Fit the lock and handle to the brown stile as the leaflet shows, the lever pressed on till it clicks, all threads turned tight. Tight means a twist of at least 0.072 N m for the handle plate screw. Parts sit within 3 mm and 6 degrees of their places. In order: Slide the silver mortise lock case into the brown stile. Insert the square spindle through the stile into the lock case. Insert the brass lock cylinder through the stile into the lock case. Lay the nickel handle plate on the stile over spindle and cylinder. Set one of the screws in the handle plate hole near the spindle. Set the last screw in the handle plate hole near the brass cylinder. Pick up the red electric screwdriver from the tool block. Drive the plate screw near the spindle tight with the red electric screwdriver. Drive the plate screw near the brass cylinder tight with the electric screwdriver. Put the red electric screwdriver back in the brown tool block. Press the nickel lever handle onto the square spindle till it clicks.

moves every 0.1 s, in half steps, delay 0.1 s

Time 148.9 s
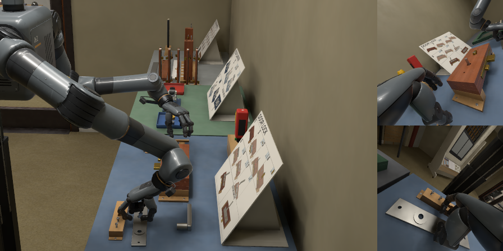C522 R468707565495600501401495514007t518535605i526572605m506545563r486543556e439604531 L497687691518593468426534558064t517494624i527413625m506413624r487460567e386644710

hold
Rt500501500i499491500
hold
hold
Ri499490500
hold
hold
hold
Rt500501500
hold
hold
Ri499490500
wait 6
Rt500501500
Rt500501499
hold
Ri499490500
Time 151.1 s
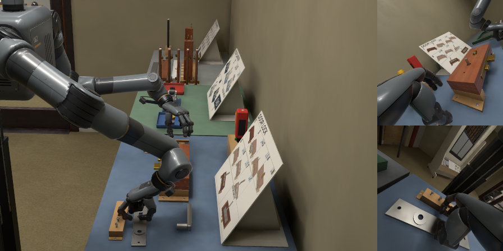C522 R468707565495600501401495514004t519538604i526571606m506545563r486543556e439604531 L497687691518593468426534558064t517494624i527413625m506413624r487460567e386644710

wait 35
R510516499
R510500499501504489500
R511478504501514489500t500501500i499490498e495470472
R506452510501526494500t500503500i500493499
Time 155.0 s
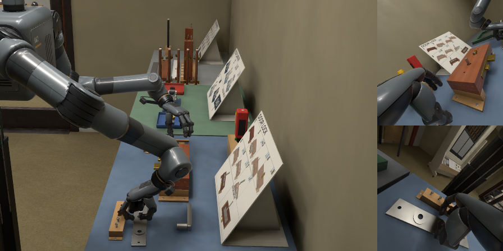C522 R469706565498600501401498516000t519538604i525562606m506545563r486543556e438602528 L498687691517593468426534558064t517494624i527413625m506413624r487460567e386644710

R501438514501532498500t500504500 L498498499
R500438516501536498500t499497504i500500504m500499512r500498511
R502444517503536499500t499498504i500499504
R507446517502536501500t499500503i500499503
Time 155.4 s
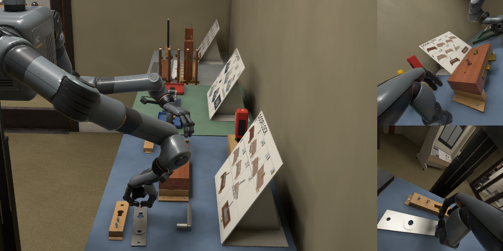C522 R470691569501600502410500543000t518538607i525559608m506544572r487540564e435594520 L498687691518593468426534558064t517494624i527413625m506413624r487460567e386644710

R507452520502536501500t499503501i499496501m500500503r500500503e491468479
R506458522502536501500t500504500i500495500
R505464525502536501500t500503500i500495500
R506468526502536501500t500500499i500499500
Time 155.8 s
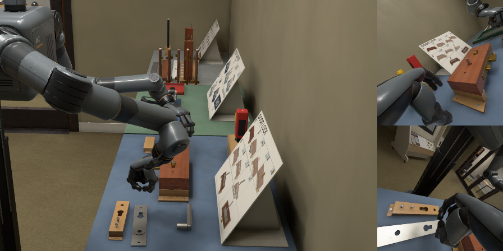C522 R472681573501600502425499567000t517541608i525554609m506544575r487541567e432588515 L498687691517593468426534558064t517494624i527413625m506413624r487460567e386644710

R507474529502534501500t501504497i500495497m500500499r500500498 L497500501
R511480531502534501500t501505497m500500497r500500497
R511486531503536499500t501508496i499492495
R509490534501536498500t501504499i500497498m500500497r500500497
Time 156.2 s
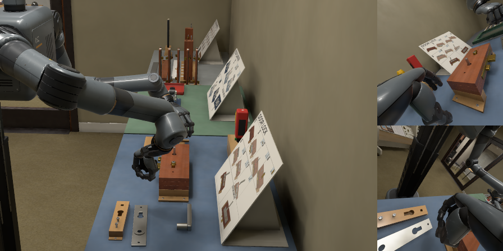C522 R474676580501600503446498584000t517542607i524553608m506544572r487541564e430586513 L498687691517593468426534558064t517494624i527413625m506413624r487460567e386644710

R509494534500536500500t500502500i500499499m500500497r500500497e499488497
R509496534502536501500m500500497r500500497
R510500535503534499500i500498499m500500497r500500497
R510502535501534498500r500501499
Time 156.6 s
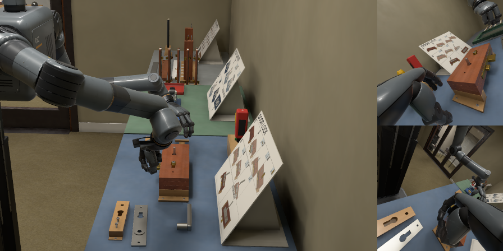C522 R476675588501600503471498596000t517542607i524553609m506544569r487541561e430584512 L498687691517593468426534558064t517494624i527413625m506413624r487460567e386644710

R510500535501536498500
R509500537501536498500
R509500537501536498500e510482507
R509500534503532499500m500500501e514480512
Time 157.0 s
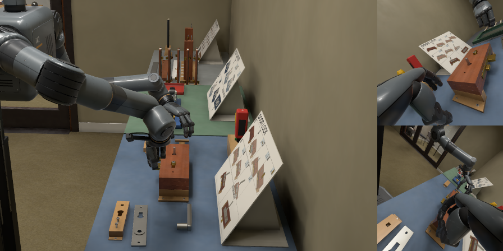C522 R479675595502600502495498600000t517542607i524553609m506544568r487541561e432582514 L498687691517593468426534558064t517494624i527413625m506413624r487460567e386644710

R505500521503520499500t501501499i500499499
hold
R500500500 L500500500
hold
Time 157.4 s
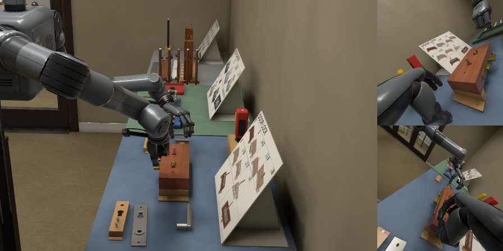C522 R480675599503600503508497600000t517542607i525553609m506544569r487541561e433580515 L498687691517593468426534558064t517494624i527413625m506413624r487460567e386644710

R501500503500502500500
R506502515500516500500
R510502528500528500500i500498499
R509500537500534500500
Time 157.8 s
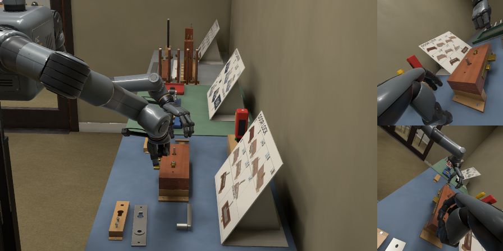C522 R481676602503600503519497598000t517542607i525553608m506544569r487542561e434579516 L498687691517593468426534558064t517494624i527413625m506413624r487460567e386644710

R508498541502534501500
R505498541503536499500
R509500537501536498500e484572496
R512500536501536498500e488568505
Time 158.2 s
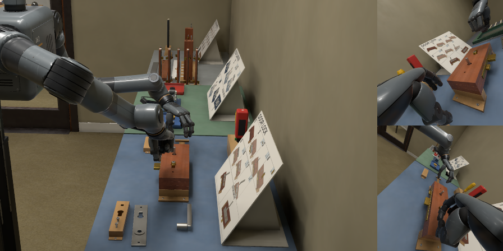C522 R483675609502600502541497591000t517542607i524553608m506544569r487542561e433589517 L498687691517593468426534558064t517494624i527413625m506413624r487460567e386644710

R511500538501536498500e492566514
R511500538501538498500
R512500536501538498500
R510500535501536498500
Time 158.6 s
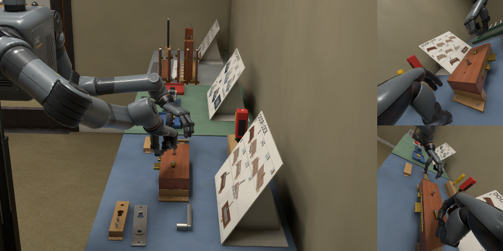C522 R485675617503600502565497576000t517542607i524553608m506544569r487542561e432603521 L498687691517593468426534558064t517494624i527413625m506413624r487460567e386644710

R510500535501534498500
R510500535503536499500
R509500534501536498500
R508498532500536500500
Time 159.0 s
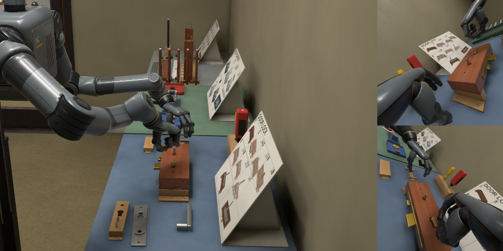C522 R488675625504600502583496555000t517542607i524553608m506544569r487542561e433613529 L498687691517593468426534558064t517494624i527413625m506413624r487460567e386644710

R507498529500536500500e510526544
R509500525501536498500
R507500524501534498500
R506500522500534500500
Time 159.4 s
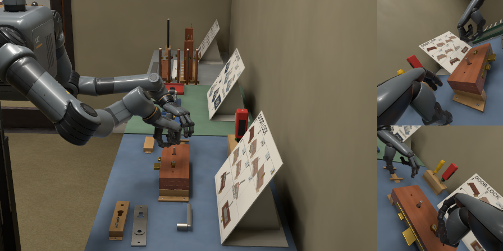C522 R490675632504600501596496527000t517542607i524553608m506544569r487542561e434619539 L498687691517593468426534558064t517494624i527413625m506413624r487460567e386644710

R505500521500536500500
R505500521500536500500
R506498519501534498500e506512549
R505500516501534498500e506510549
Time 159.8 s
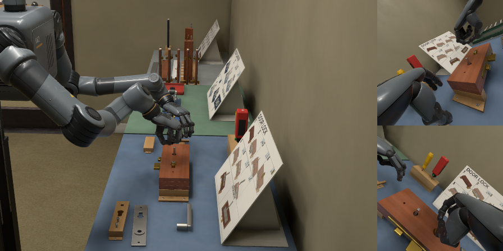C522 R491675636504600501600496499000t517542607i524553608m506544569r487542561e435623550 L498687691517593468426534558064t517494624i527413625m506413624r487460567e386644710

R505504516500534500500e501512548
R505520512500524500500
R502534508500514500500
R499526502
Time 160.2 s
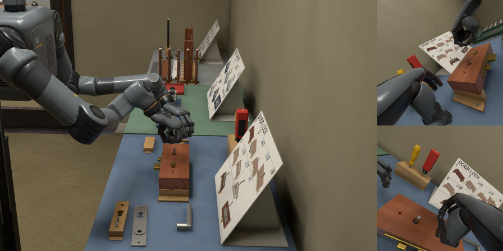C522 R492680639504600500598496480000t517542607i524553608m506544569r487542561e434626558 L498687691517593468426534558064t517494624i527413625m506413624r487460567e386644710

R498510499
hold
R500500500
R500496500
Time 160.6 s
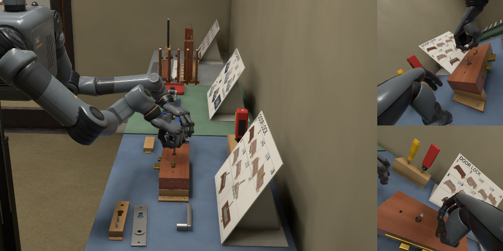C522 R492681639504600500598496480000t517542607i524553608m506544569r487542561e434627559 L498687691517593468426534558064t517494624i527413625m506413624r487460567e386644710

R499478497500494500500
R499462490498486499500
R494468481498476499500t500499500i500500499m500500501r500499502
R493482476500468500500t500497500i500502500m500500504r500499504e504480443
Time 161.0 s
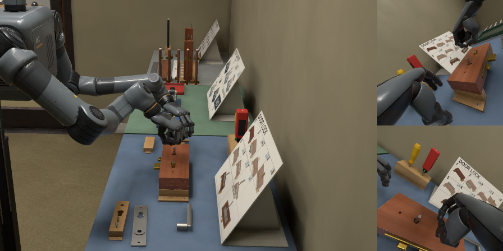C522 R492675638504600500599496488000t517542607i524553608m506544569r487541561e435625553 L498687691517593468426534558064t517494624i527413625m506413624r487460567e386644710

R494488474499464502500t500492501i501506501m500500506r500499505
R495488472499462502500t500495501i500503501r500500504
R494488474500462500500t500492500i501506500
R492488473500464500500t500497500i500502500r500500501 L500500500
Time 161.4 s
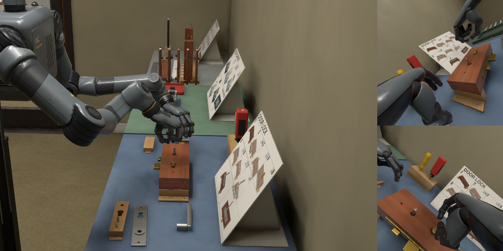C522 R490672631504600501598496519000t517535608i525558609m506544575r487541566e434620540 L498687691517593468426534558064t517494624i527413625m506413624r487460567e386644710

R492488473499464502500t500494500i501506500
R495488472499464502500t500498500i500502500
R495488472499464502500t500494500i501506500e496460452
R495490472499462502500t500498500i500502500e497456455
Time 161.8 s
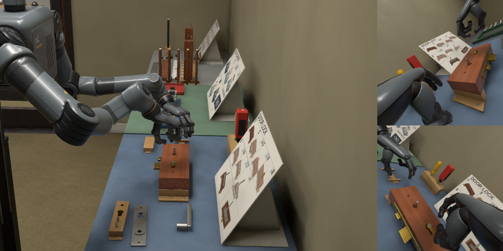C522 R489670626504600501591496542006t517531607i525562609m506544575r487540567e433613529 L498687691517593468426534558064t517494624i527413625m506413624r487460567e386644710

R494490474500462500500t500495500i500504500e495458459
R494488474500464500500
R495490472499464502500t500496500i500503500
R495494472499462502500i500503500
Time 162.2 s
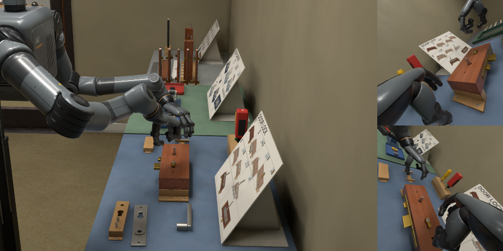C522 R487667620504600501575496566013t517526607i526566609m506544575r487540567e432603520 L498687691517593468426534558064t517494624i527413625m506413624r487460567e386644710

R495496472500464500500t500498500
R495496472500464500500t500498500i500503500
R495498472499464502500t500498500
R495500472497464501500t500497500i500502500
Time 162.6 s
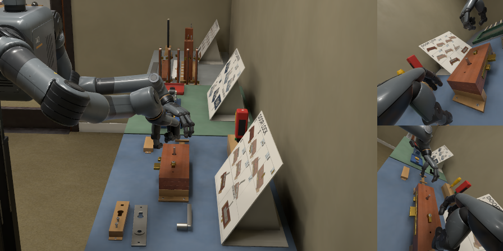C522 R486666613503600502550497587017t517523607i526570609m506544575r487540567e432592516 L498687691517593468426534558064t517494624i527413625m506413624r487460567e386644710

R495504472497462501500
R495506472499462502500t500498500i500502500
R495508472499464502500
R495510472497464501500t500498500i500502500
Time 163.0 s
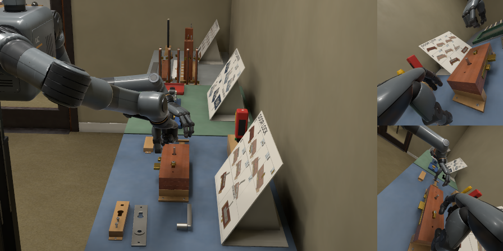C522 R485668607503600502523497597020t517521607i526572609m506544575r487540567e434583516 L498687691517593468426534558064t517494624i527413625m506413624r487460567e386644710

R494512474497462501500i500502500
R494512474499462502500t500497500i500502500
R493514476499462502500
R493516476497462501500t500498500i500502500
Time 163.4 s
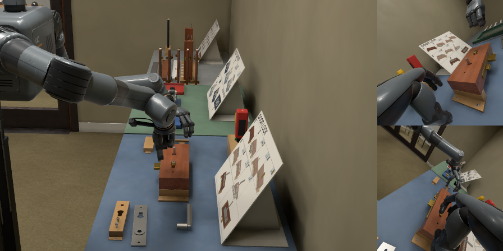C522 R483670602502600502495498600024t517518607i526574609m506544575r487540567e434585516 L498687691517593468426534558064t517494624i527413625m506413624r487460567e386644710

R494520474497462501500
R495522472499462502500t500498500i500502500
R494524474500462500500i500502500
R495526475498464499500t500498501i500502500
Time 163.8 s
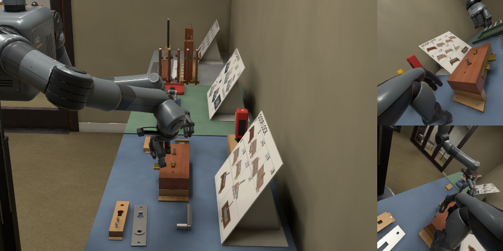C522 R482675596501600502466498594027t517517607i527576609m506544575r487540567e434590518 L498687691517593468426534558064t517494624i527413625m506413624r487460567e386644710

R495528475497464501500
R495530472497462501500t500498501i500501500e514514521
R495530472497462501500i500501500e512510520
R495530475497464501500e511516522
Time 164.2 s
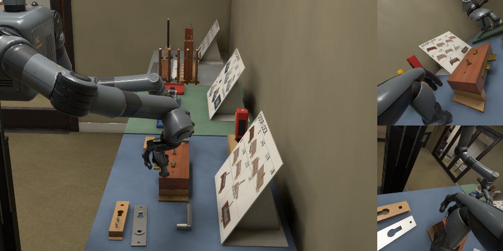C522 R481681591501600502444499583029t517515608i527577609m506544575r487540567e437594522 L498687691517593468426534558064t517494624i527413625m506413624r487460567e386644710

R494534474498464499500e511520522
R494534474500462500500e512520525
R494532474499462502500e510514524
R494532474497464501500
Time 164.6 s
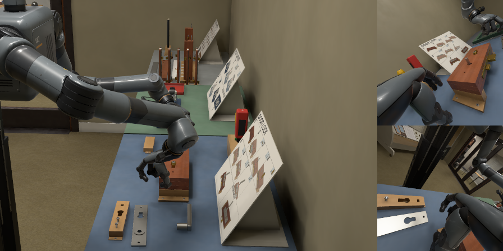C522 R479689584500600502420499561030t517514608i527578609m506544575r487540567e439598527 L498687691517593468426534558064t517494624i527413625m506413624r487460567e386644710

R496532473498464499500
R495534472498462499500
R494534474498462499500
R494532474497464501500
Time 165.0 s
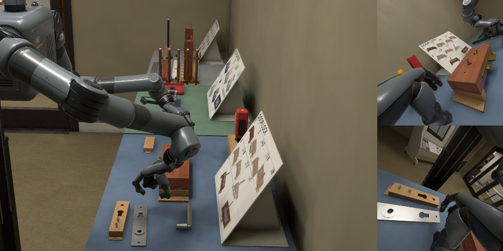C522 R478697578500600501407500536030t517514608i527578609m506544575r487540567e441602532 L498687691517593468426534558064t517494624i527413625m506413624r487460567e386644710

R495532475497464501500
R495528479498468499500
R498516487498482499500
R498504495
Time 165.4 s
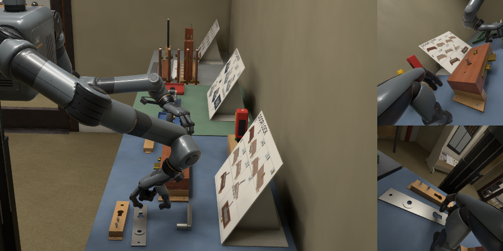C522 R477702574500600501401500515030t517514608i527578609m506544575r487540567e441605536 L498687691517593468426534558064t517494624i527413625m506413624r487460567e386644710

hold
hold
R499516506501500498500
R499530511503500499500
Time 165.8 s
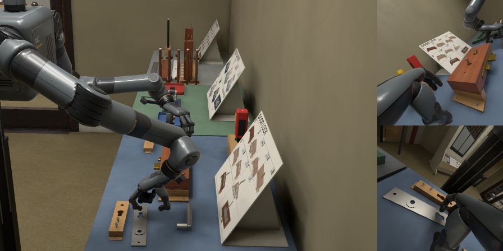C522 R477703574500600500401500514030t517514608i527578609m506544575r487540567e441605536 L498687691517593468426534558064t517494624i527413625m506413624r487460567e386644710

R498528508
R501520503e504508518
R503516499
R507512499
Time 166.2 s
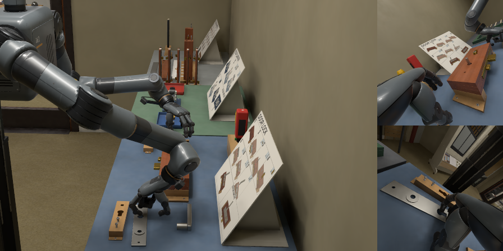C522 R477709575500600501401500514030t517514608i527578609m506544575r487540567e441608540 L498687691517593468426534558064t517494624i527413625m506413624r487460567e386644710

R512508502
R520500502
R522498501
R522500501
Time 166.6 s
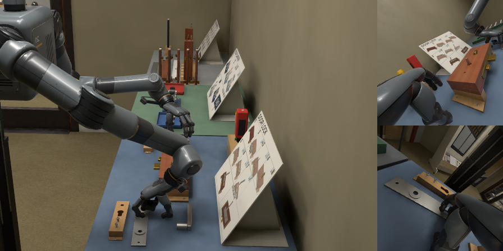C522 R480710575500600501401500514030t517514608i527578609m506544575r487540567e442610545 L498687691517593468426534558064t517494624i527413625m506413624r487460567e386644710

R522500501
R519496499
R510484499
R499474497
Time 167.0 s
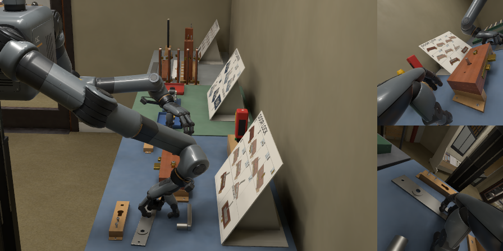C522 R484708575500600501401500514030t517514608i527578609m506544575r487540567e443610548 L498687691517593468426534558064t517494624i527413625m506413624r487460567e386644710

R487474486500506500500
R477480476500512500500i500500501
R470486468500516500500
R465492463502518501500t500499501i500501501e481480439 L501500498
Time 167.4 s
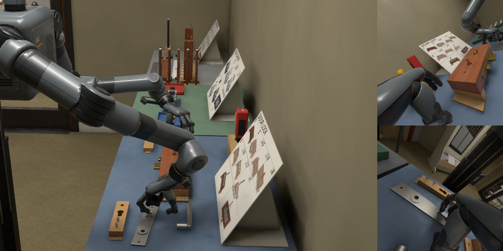C522 R480704570501600501402500522030t517514608i527578610m506544575r487540567e441606536 L498687691517593468426534558064t517494624i527413625m506413624r487460567e386644710

R466496461502520501500
R471496466502518501500 L500500500
R481496481
R494498494499502502500
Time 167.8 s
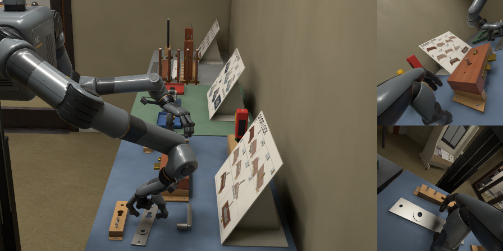C522 R474703564501600502406500533032t517513609i527579610m506544575r487540567e436602526 L498687691517593468426534558064t517494624i527413625m506413624r487460567e386644710

L499500502
hold
R500500500
hold
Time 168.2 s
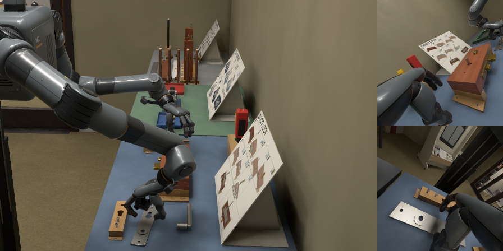C522 R474703564500600501406500533032t517513609i527579610m506544575r487540567e436603526 L498687691517593468426534558064t517494624i527413625m506413624r487460567e386644710

R498506499
R496520503500498500500
R497526505
R498522504
